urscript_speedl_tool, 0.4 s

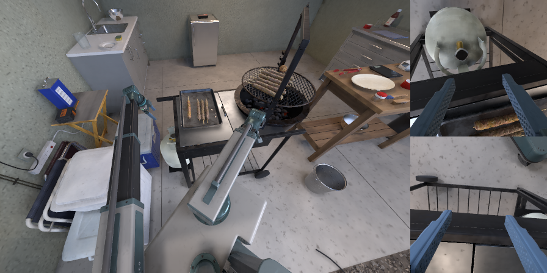R 239 693 465, -1 100 0, -98 -1 -17, 80. L -364 679 720, 19 94 28, -22 -24 95, 71. Camera 1587, 0 80 61, 100 0 0

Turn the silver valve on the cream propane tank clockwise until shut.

speedl(in_tool([0.011, -0.004, -0.001, 0.01, 0.02, 0.03]), a=5) # right
rq_move(0) # right
speedl(in_tool([-0.016, 0.005, 0.006, 0.01, 0.01, 0.05]), a=5) # left
rq_move(29) # left
